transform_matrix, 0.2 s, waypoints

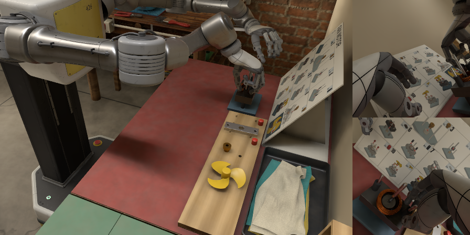R 661 123 95, 1 -1 -100, 98 17 0, 22, tips 15 32 134, 26 69 135, 6 70 135, -11 44 71. L 690 326 119, 45 -58 -69, -54 43 -72, 39, tips 14 -23 134, 25 -79 136, 7 -79 135, -11 -80 132. Base. Camera 785 -778 677, -30 72 -63, 92 39 1
right matrix: -0.175 0.985 0.005 0.661 0.985 0.175 -0.006 0.123 -0.006 0.004 -1.000 0.095; gripper: 0.022; thumb: 0.015 0.032 0.134; index: 0.026 0.069 0.135; middle: 0.006 0.070 0.135; ring: -0.011 0.044 0.071
left matrix: -0.711 -0.545 0.445 0.690 -0.693 0.434 -0.576 0.326 0.120 -0.718 -0.686 0.119; gripper: 0.039; thumb: 0.014 -0.023 0.134; index: 0.025 -0.079 0.136; middle: 0.007 -0.079 0.135; ring: -0.011 -0.080 0.132
base: 0.000 0.000 0.000

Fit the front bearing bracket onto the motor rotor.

right matrix: -0.175 0.985 0.005 0.660 0.985 0.175 -0.006 0.123 -0.007 0.004 -1.000 0.101; gripper: 0.024; thumb: 0.015 0.030 0.134; index: 0.026 0.071 0.135; middle: 0.006 0.071 0.136
left matrix: -0.711 -0.545 0.445 0.690 -0.693 0.434 -0.576 0.326 0.121 -0.718 -0.686 0.119
